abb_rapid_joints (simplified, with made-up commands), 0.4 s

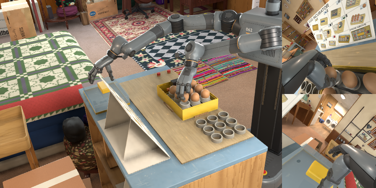R joints 62 72 -68 60 73 -37 30, 735 -572 902, 17 -5 -98, 93 -31 18, 96, tips 17 -13 122, 29 106 123, 6 107 125, -13 40 67. L joints 106 19 -97 92 72 -81 118, 561 -133 899, -2 0 -100, -94 -34 2, 36, tips 17 -20 123, 26 -71 124, 6 -73 125, -14 -43 56. Torso joints 560. Base. Camera 1538 758 1704, -54 -67 -51, -74 66 -9
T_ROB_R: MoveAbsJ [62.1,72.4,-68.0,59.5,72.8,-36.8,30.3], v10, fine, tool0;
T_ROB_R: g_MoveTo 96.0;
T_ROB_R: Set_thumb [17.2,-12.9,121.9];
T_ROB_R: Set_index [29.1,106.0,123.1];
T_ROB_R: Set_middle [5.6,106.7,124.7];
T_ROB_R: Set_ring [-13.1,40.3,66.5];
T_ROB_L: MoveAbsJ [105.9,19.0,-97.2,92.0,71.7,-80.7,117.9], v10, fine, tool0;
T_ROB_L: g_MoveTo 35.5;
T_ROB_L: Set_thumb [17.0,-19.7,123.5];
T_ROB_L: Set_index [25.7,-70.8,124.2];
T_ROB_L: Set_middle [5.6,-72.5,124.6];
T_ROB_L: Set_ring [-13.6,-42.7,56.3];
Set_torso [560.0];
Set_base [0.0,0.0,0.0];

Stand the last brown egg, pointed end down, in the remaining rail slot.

T_ROB_R: MoveAbsJ [62.1,72.4,-68.0,59.6,72.8,-36.8,30.3], v10, fine, tool0;
T_ROB_R: Set_thumb [17.3,-13.0,122.1];
T_ROB_R: Set_index [29.1,106.0,123.0];
T_ROB_R: Set_middle [5.6,106.7,125.1];
T_ROB_R: Set_ring [-13.2,40.3,66.6];
T_ROB_L: MoveAbsJ [105.1,18.7,-98.4,92.1,70.5,-79.5,119.0], v40, fine, tool0;
T_ROB_L: g_MoveTo 20.7;
T_ROB_L: Set_thumb [17.7,-29.6,121.8];
T_ROB_L: Set_index [25.7,-67.0,123.4];
T_ROB_L: Set_middle [5.6,-66.8,122.9];
T_ROB_L: Set_ring [-13.4,-42.5,56.6];
Set_base [0.1,0.0,0.0];
